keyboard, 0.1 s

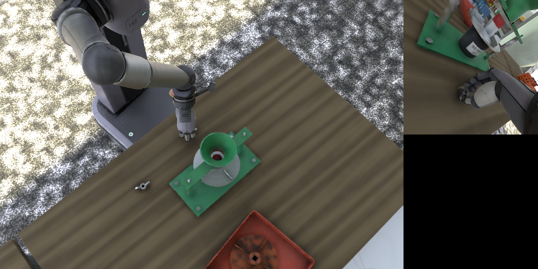R -35 1125 460, 0 100 0, 3 0 -100, 14, tips 13 25 105, 20 52 106, 5 51 106, -8 34 56. Base. Camera 1139, 0 93 37, 100 0 0

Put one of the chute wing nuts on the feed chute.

> x14 thumb 1 4 -1 index 0 -2 -1 middle 0 -2 -1 ring 0 0 -1
